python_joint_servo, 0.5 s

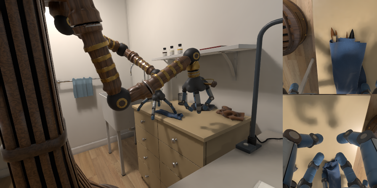R joints -34 15 44 110 -9 -110 -148, 635 -272 255, 17 0 -99, -69 71 -12, 48, tips 0 -34 178, 34 0 179, 0 34 178, -34 0 179. L joints 23 76 -122 94 71 -64 -55, 586 58 156, -2 7 -100, 71 70 3, 195, tips 0 137 159, 138 0 162, 0 -138 162, -138 0 162. Torso joints 464. Base. Camera 0 -781 494, 48 86 -18, 86 -50 -7
right.servo_j([-0.600, 0.260, 0.772, 1.917, -0.161, -1.924, -2.591])
right.gripper.move(0.048)
right.move_thumb(0.000, -0.034, 0.178)
right.move_index(0.034, 0.000, 0.179)
right.move_middle(0.000, 0.034, 0.178)
right.move_ring(-0.034, 0.000, 0.179)
left.servo_j([0.404, 1.326, -2.136, 1.641, 1.247, -1.114, -0.966])
left.gripper.move(0.195)
left.move_thumb(0.000, 0.137, 0.159)
left.move_index(0.138, 0.000, 0.162)
left.move_middle(0.000, -0.138, 0.162)
left.move_ring(-0.138, 0.000, 0.162)
torso.move(0.464)
base.move(0.000, 0.000, 0.000)

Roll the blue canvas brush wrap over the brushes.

right.gripper.move(0.049)
right.move_middle(0.000, 0.035, 0.179)
right.move_ring(-0.034, 0.001, 0.179)
left.servo_j([0.396, 1.323, -2.126, 1.609, 1.262, -1.115, -0.994])
left.move_thumb(0.000, 0.136, 0.159)
left.move_index(0.138, 0.000, 0.161)
left.move_middle(0.000, -0.138, 0.161)
left.move_ring(-0.138, 0.000, 0.161)
